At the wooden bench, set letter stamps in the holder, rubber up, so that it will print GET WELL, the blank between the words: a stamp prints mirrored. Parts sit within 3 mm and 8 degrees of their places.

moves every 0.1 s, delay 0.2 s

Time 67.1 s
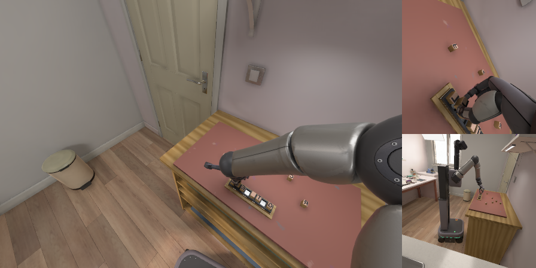C545 R533630316507598479562513578008t513525604i513553605m506537554r492535548e544525267 E523545

R501502502503501503500
R502502500505502508500
R504502499507503512500
R504502498505502513500
R503503498503502510500e519501496
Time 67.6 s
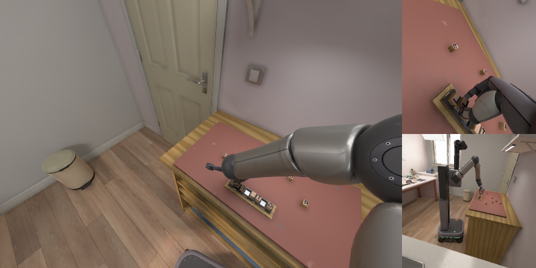C545 R534632316501598482562513577008t513524604i513553605m506537554r492535548e544526267 E523545

R501502499501501506500t500505499m500500501
Rt500504499r500500501
hold
hold
R500501500500501501500i500495498
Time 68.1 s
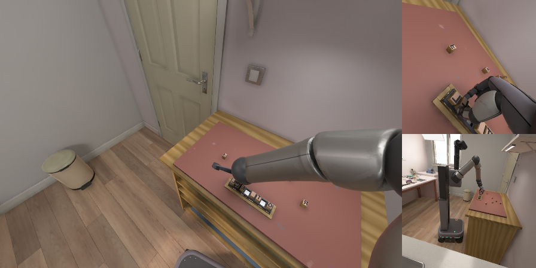C545 R534633316490598486562517577009t513524604i513553605m506537555r492535548e550526265 E523545

R500502500500501502500m500500501
R500502499503501500500i500496499
R499502499506500497500t501508498i501494498
R497501498508500494500t501512497i501490497m500500499r500500499
R496502496509500493500m500500498r500501499
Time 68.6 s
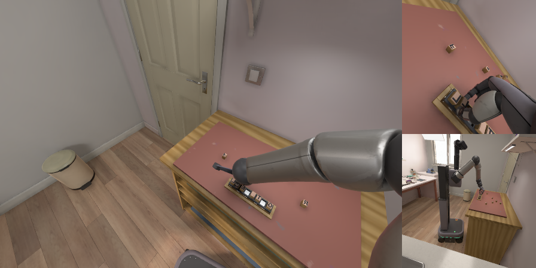C545 R534633316489599488563516576009t513523604i513552605m506537555r492535549e550526266 E523545

R496503496510500492500
R497502498510500492500t501512497
R498501499508500494500t501509498i501494498m500500499r500500499
R499501499505500496500t501506499i501497499
Rt501505499m500500501r500499500
